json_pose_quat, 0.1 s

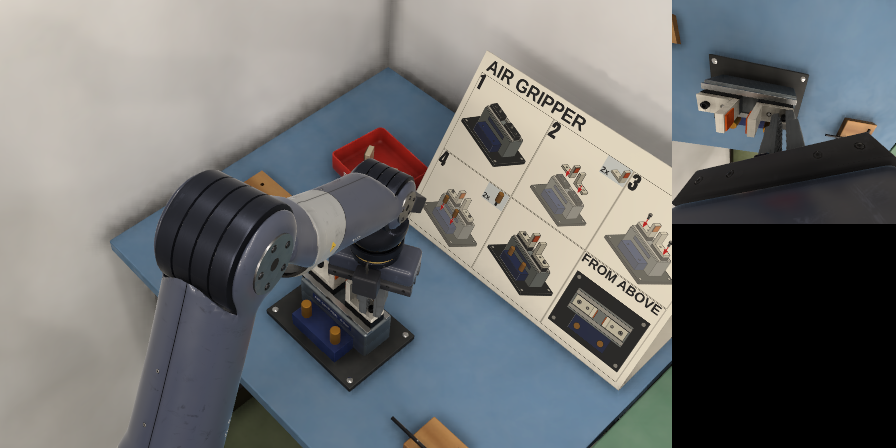R 523 18 901, -1 0 -100, 25 -97 0, 9. Base. Camera -84 -328 1915, 53 35 -77, 56 -83 1
{"arm": {"position": [0.523, 0.018, 0.901], "rotation": [0.001, 0.992, 0.128, -0.005], "gripper": 0.009}, "base": [0.000, 0.000, 0.000]}

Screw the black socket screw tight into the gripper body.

{"arm": {"rotation": [0.001, 0.992, 0.129, -0.005], "gripper": 0.024}}
